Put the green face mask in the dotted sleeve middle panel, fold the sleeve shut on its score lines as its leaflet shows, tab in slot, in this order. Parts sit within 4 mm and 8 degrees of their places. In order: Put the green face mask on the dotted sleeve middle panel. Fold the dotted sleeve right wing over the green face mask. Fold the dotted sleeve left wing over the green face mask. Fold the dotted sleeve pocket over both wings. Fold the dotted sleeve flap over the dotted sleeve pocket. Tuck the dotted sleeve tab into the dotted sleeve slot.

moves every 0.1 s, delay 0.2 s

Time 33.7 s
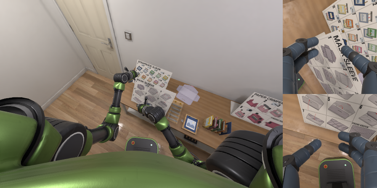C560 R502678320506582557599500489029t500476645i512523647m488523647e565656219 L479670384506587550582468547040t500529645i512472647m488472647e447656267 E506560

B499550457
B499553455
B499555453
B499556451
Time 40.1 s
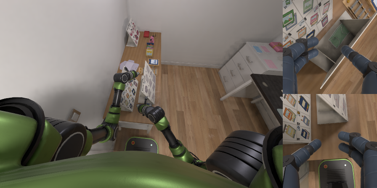C559 R506680329507582557599500488029t500476645i512523647m488523647e565658226 L483672393506587550582468546040t500529645i512472647m488472647e449658277 E506560

B510500500
B510500500
B509500500
B508500500
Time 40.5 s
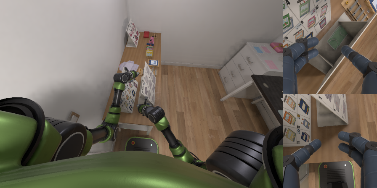C560 R506674328506582557599500490029t500476645i512523647m488523647e568652226 L482666392505587550582468548040t500529645i512472647m488472647e450652275 E506560

B507500500
B506500500
B505500500
B504500500
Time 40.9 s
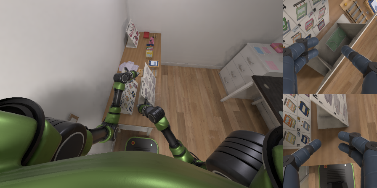C560 R509671325506582557599500489029t500476645i512523647m488523647e569649223 L485663389506587550582468547040t500529645i512472647m488472647e452649272 E506560

hold
hold
hold
hold
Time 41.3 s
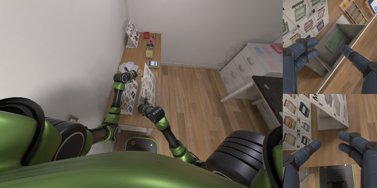C560 R507678323506582557599500489029t500476645i512523647m488523647e569656221 L484670387506587550582468547040t500529645i512472647m488472647e451656271 E506560

hold
hold
hold
hold
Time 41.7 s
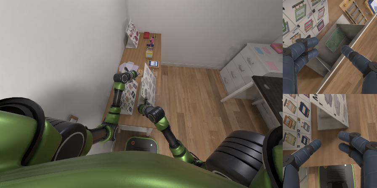C560 R507678323506582557599500489029t500476645i512523647m488523647e569656222 L484670387506587550582468547040t500529645i512472647m488472647e451656271 E506560

hold
hold
hold
hold
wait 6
